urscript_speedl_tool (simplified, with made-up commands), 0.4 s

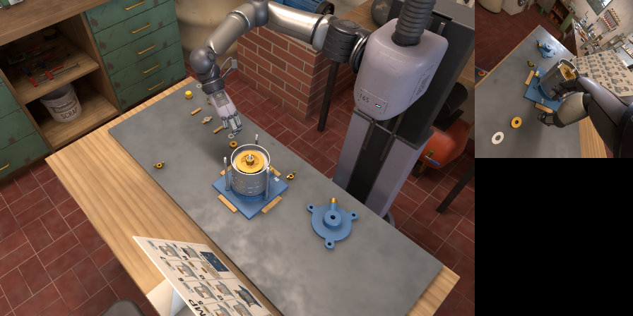R -35 754 724, 12 99 4, 42 -1 -91, 35, tips 13 15 105, 20 63 105, 5 63 105, -8 34 55. Base. Camera 1755, -2 78 62, 100 3 0

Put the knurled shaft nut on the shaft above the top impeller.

speedl(in_tool([-0.003, -0.051, 0.139, 0.04, -0.21, -0.53]), a=5)
rq_move(147)
set_thumb([0.000, -0.003, 0.000])
set_index([0.000, 0.000, 0.000])
set_middle([0.000, 0.000, 0.000])
set_ring([0.000, 0.000, 0.000])
set_base([0.000, 0.000, 0.000])
